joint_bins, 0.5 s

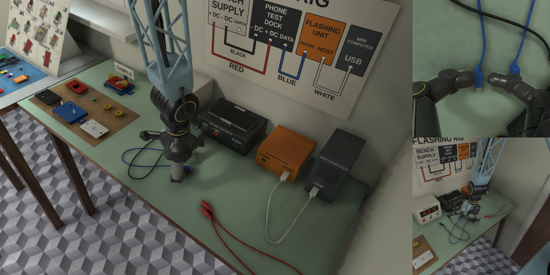R joints 14 46 9 124 -1 2 -44, 606 -21 16, 14 10 -99, 78 60 17, 16, tips 0 -21 158, 30 125 157, 0 19 160, -30 123 159. Torso joints 579. Camera 248 -457 676, 52 50 -69, 71 -70 3

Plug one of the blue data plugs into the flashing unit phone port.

126 122 126 127 127 140 128 34 128 128 128 128 128 128 128 128 128 128 128 128 128
